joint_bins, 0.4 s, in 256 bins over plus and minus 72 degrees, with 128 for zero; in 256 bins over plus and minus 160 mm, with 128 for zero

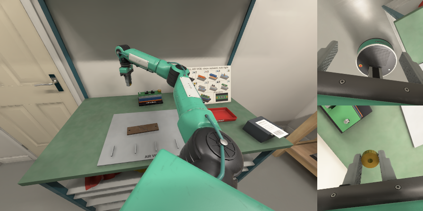R joints 102 58 -88 63 -90 104 -16, 658 -568 188, 0 0 -100, -36 93 0, 29. L joints 128 27 -114 69 123 -98 37, 670 208 326, 0 0 -100, 0 -100 0, 110. Torso joints 560. Base. Head -58 36. Camera 102 -76 507, 43 -69 -59, -85 -53 0

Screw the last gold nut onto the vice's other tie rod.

129 137 124 128 128 126 95 1 128 128 128 128 128 128 128 255 129 128 128 128 128 128
